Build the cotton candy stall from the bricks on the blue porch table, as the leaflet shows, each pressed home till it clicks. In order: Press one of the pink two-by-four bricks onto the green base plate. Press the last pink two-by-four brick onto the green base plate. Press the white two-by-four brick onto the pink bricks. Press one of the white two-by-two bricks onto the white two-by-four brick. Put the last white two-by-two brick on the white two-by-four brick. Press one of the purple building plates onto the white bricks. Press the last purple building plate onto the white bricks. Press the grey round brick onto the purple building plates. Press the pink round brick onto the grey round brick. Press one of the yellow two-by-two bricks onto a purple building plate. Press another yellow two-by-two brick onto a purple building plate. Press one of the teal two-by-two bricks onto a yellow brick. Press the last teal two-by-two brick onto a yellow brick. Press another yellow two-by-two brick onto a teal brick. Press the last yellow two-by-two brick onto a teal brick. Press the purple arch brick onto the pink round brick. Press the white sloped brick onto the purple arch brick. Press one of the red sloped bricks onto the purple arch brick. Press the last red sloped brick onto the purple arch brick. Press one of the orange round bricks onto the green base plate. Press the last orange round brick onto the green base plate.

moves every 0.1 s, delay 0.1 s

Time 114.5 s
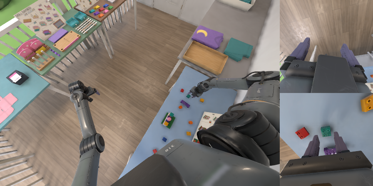C571 R628729327500600500572500431043e631591295 L398690311500600500585500553094e438632230

R500508500
R501516501
R500519501
R500519501
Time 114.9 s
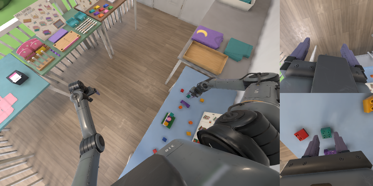C571 R628733327500600500572500431043e630595295 L398690311500600500585500553094e438632230

R501515500
R500511499
R500506500
hold
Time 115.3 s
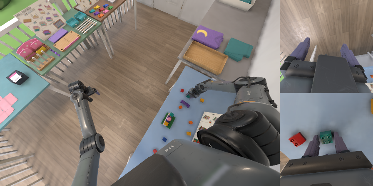C571 R628740327500600500572500431043e627602294 L398690311500600500585500553094e438632230

hold
R500500500500500500460
R500500500500500500460
R500500500500500500460
hold
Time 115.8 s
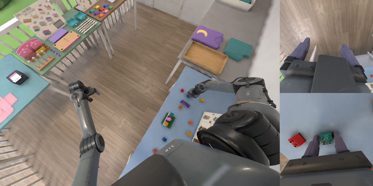C571 R628740327500600500572500431043e626602294 L398690311500600500585500553094e438632230

R500500500500500500469
hold
R500498500
R500487500
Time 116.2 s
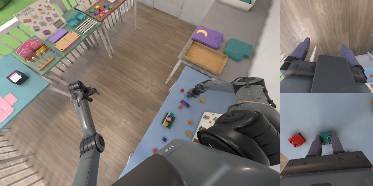C571 R628740327500600500572500431030e626602294 L398690311500600500585500553094e438632230

R499477499
R496473495
R489474488499499500500
R479477479499498500500
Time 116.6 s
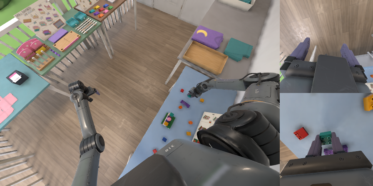C571 R626730325500600500572500431030e631593295 L398690311500600500585500553094e438632230

R471480470500498501500
R466481465500498501500
R465481464500497500500
R465482465500497500500
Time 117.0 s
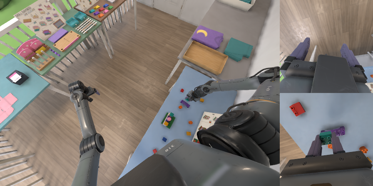C571 R615722314500600500574500433030e635581295 L398690311500600500585500553094e438632230

R465483465499498501500
R465483464499498500500
R464484463500497500500
R463486463500497500500
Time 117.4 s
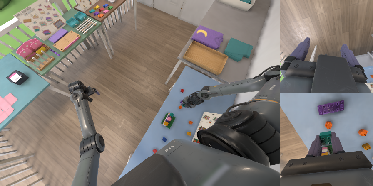C571 R597713296500600500577500436030e635577295 L398690311500600500585500553094e438632230

R463488463500497500500
R463494463500497500500
R463501462500497500500e494529499
R463504461e491536496
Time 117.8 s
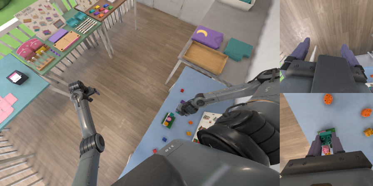C571 R581709279500600500580500440030e635582294 L398690311500600500585500553094e438632230

R462505463500498500500e490539494
R464506462499497500500
R466507466500497500500
R475509474500498500500
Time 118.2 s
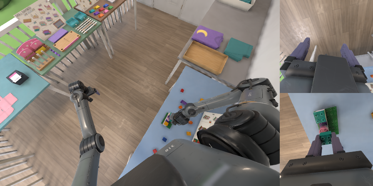C571 R564711262500600500582500443030e630599291 L398690311500600500585500553094e438632230

R484511484
R493507493
R498502498
R500500500
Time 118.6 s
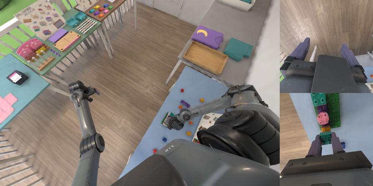C571 R558714256500600500583500444030e626610288 L398690311500600500585500553094e438632230

hold
R500501500
R500506500
R500512500500499501500
R500514500
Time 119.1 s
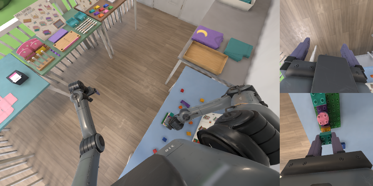C571 R558716256500600500583500444030e625611288 L398690311500600500585500553094e438632230

R501513501500500500500
R500510501
R500507500
R500507500
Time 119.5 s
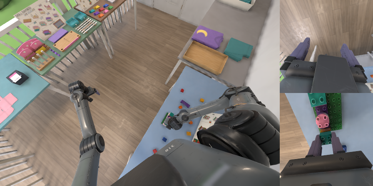C571 R558721256500600500583500445030e624613287 L398690311500600500585500553094e438632230

R500509500
hold
hold
R501504500
R501501500500500500513
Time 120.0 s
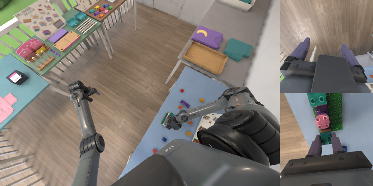C571 R558723256500600500583500445030e623614286 L398690311500600500585500553094e438632230

hold
hold
hold
R500499500
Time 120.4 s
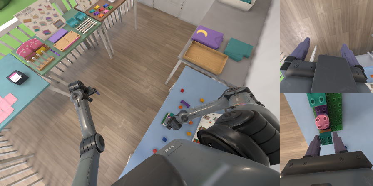C571 R558722256500600500583500445038e624613286 L398690311500600500585500553094e438632230

hold
R500498500
R500489500
R502479499
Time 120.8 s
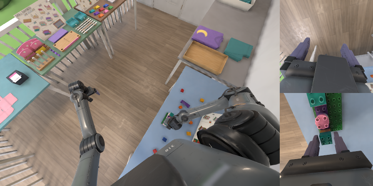C571 R558722256500600500583500445043e624613287 L398690311500600500585500553094e438632230

R508478497499498500500
R516483494499495500500
R527489489500492500500
R537494484500490500500
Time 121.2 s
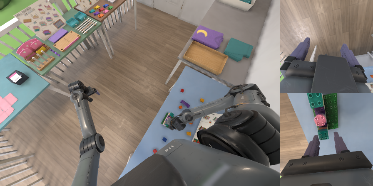C571 R562713255500600499585500448043e628606288 L398690311500600500585500553094e438632230

R543500482500489500500
R544506483501488500500
R543512483501488500500
R543516483500488500500
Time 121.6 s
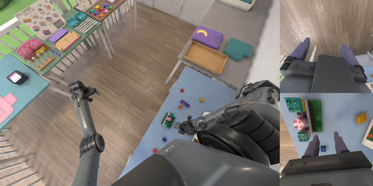C571 R580713248500600500593500463043e634597287 L398690311500600500585500553094e438632230

R543518483500488500500
R542519484500489500500
R540520484500489500500
R537520485500490500500
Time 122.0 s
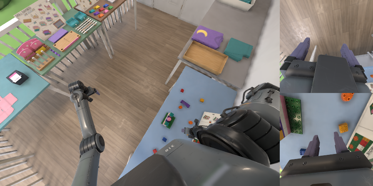C571 R599721240500600500598500480043e636597283 L398690311500600500585500553094e438632230

R529517488500492500500
R520513492500494500500
R510507496
hold
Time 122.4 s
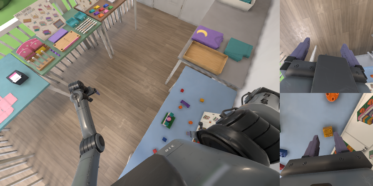C571 R612729235500600500600500493043e636601279 L398690311500600500585500553094e438632230

hold
hold
R499508500500501500500
R499516500501502500500
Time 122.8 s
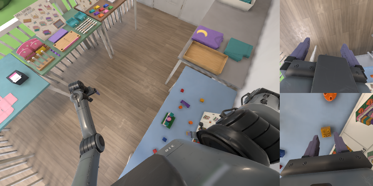C571 R613730234500600500600500493043e636601279 L398690311500600500585500553094e438632230

R499520499
R500519499
R500515500
R500511500
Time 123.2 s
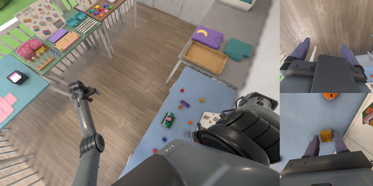C571 R613738234500600501600500492043e634607276 L398690311500600500585500553094e438632230

hold
R500501500
R500500500499500500460
R500500500500500500460
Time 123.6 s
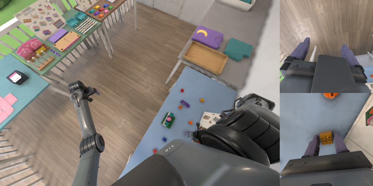C571 R613740234500600500600500492043e633609275 L398690311500600500585500553094e438632230

R500500501500500500460
hold
R500500500500500500467
hold
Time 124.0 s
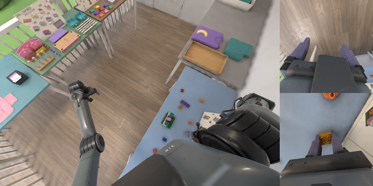C571 R613740234500600500600500492031e633609276 L398690311500600500585500553094e438632230

R500498500
R500488500
R499478501
R496473502500501500500
